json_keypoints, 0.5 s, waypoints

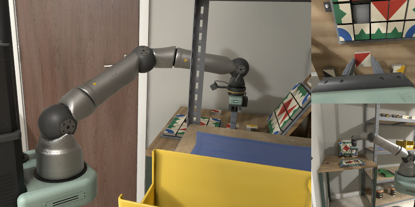R 682 -151 58, 1 0 -100, 76 65 1, 47. Base. Camera -231 -885 443, 56 78 -27, 82 -58 3
{"arm": {"points": [680.3, -151.2, 178.5, 656.2, -172.4, 58.1, 707.3, -129.1, 58.9]}, "base": [0.0, 0.0, 0.000]}

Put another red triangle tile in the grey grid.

{"arm": {"points": [604.8, -52.2, 168.5, 582.4, -69.7, 48.4, 627.1, -34.1, 48.5]}, "base": [-0.4, 0.4, 0.000]}
